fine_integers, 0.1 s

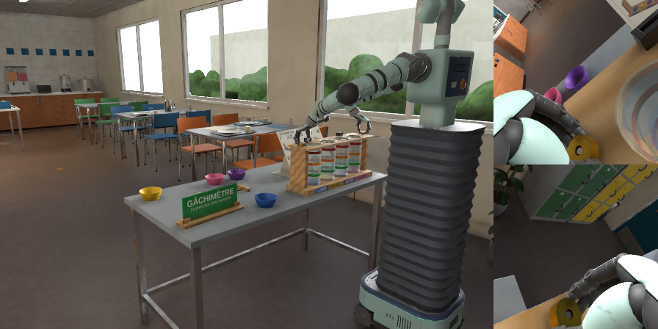R 442 -136 264, 0 0 -100, -90 -44 0, 22, tips 13 21 105, 18 56 106, 4 55 105. L 450 391 263, -1 1 -100, -98 -20 1, 21, tips 14 -23 104, 18 -56 105, 3 -56 104. Base. Camera -755 1767 621, 74 -62 -25, -64 -77 -1
44218,-13639,26367,26645,-16606,-70,2196,1276,2064,10459,1793,5570,10579,371,5471,10451,44989,39079,26285,-24339,19834,168,2089,1401,-2283,10406,1770,-5619,10468,298,-5645,10431,0,0,0

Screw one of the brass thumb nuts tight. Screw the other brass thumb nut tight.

44225,-13674,26324,23168,-21179,-75,790,1376,2864,10259,1693,4970,10379,376,5571,10450,45030,39244,26295,-20265,24090,22,532,1501,-4783,9406,1747,-4037,9948,329,-4972,10226,0,-1,3
